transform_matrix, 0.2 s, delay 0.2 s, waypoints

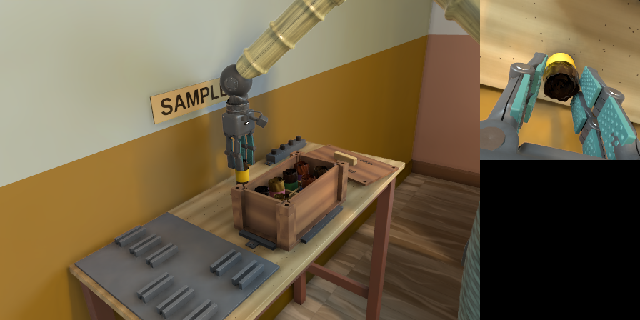R 815 -161 78, 1 0 -100, -4 100 0, 39. Camera 125 539 507, 65 -65 -40, -73 -68 -6
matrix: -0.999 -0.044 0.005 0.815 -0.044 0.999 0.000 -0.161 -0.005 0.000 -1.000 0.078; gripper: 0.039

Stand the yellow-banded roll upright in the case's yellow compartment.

matrix: -0.999 -0.045 -0.002 0.815 -0.045 0.999 0.006 -0.161 0.002 0.006 -1.000 0.100; gripper: 0.035
